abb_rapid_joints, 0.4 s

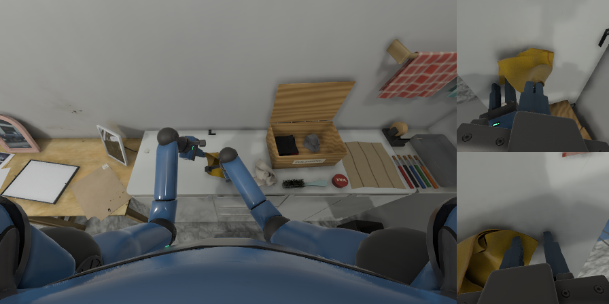R joints -30 12 85 -1 -93 99, 464 7 14, 6 2 -100, -93 -37 -6, 32. L joints 0 8 106 24 -99 82, 524 126 131, 22 -41 -89, 93 -19 32, 1. Torso joints 717. Base. Head 0 58. Camera 99 0 832, 53 0 -85, 0 -100 0
T_ROB_R: MoveAbsJ [-30.4,11.8,84.7,-0.6,-92.9,98.7], vmax, fine, tool0;
T_ROB_R: g_MoveTo 31.7;
T_ROB_L: MoveAbsJ [0.2,8.5,106.0,24.5,-99.4,81.8], vmax, fine, tool0;
T_ROB_L: g_MoveTo 1.4;
Set_torso [717.4];
Set_base [0.0,0.0,0.0];
Set_head [0.1,57.9];

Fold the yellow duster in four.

T_ROB_R: MoveAbsJ [-30.5,11.7,84.5,-0.8,-92.2,98.8], vmax, fine, tool0;
T_ROB_R: g_MoveTo 24.0;
T_ROB_L: MoveAbsJ [0.2,8.6,105.8,24.5,-99.4,81.8], vmax, fine, tool0;
T_ROB_L: g_MoveTo 3.0;
Set_base [0.0,0.1,0.0];
